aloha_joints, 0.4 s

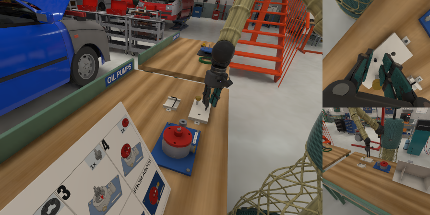R joints 147 40 7 139 -84 -37 -44, 474 -300 74, 0 1 -100, 94 33 0, 25. Torso joints 673. Base. Camera 633 422 477, 8 -83 -55, -99 -14 8
[2.560, 0.704, 0.127, 2.432, -1.471, -0.644, -0.771, 0.23, 0.673, 0.000, 0.000, 0.000]

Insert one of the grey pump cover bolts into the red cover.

[2.533, 0.693, 0.125, 2.429, -1.515, -0.634, -0.734, 0.23, 0.674, 0.000, 0.000, 0.000]
